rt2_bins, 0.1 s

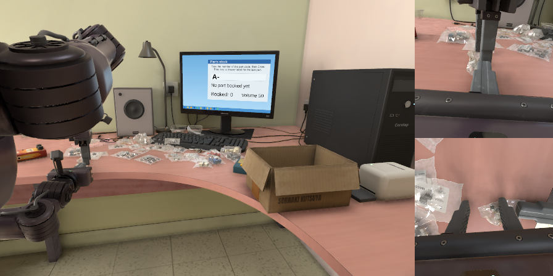R 604 -27 16, 1 0 -100, -96 -28 -1, 44. L 542 -34 12, 100 7 -3, 7 -100 1, 0. Camera -236 -384 321, 96 -10 -26, -10 -99 1

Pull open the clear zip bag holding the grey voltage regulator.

0 127 124 128 128 128 128 153 127 124 128 128 128 128 255
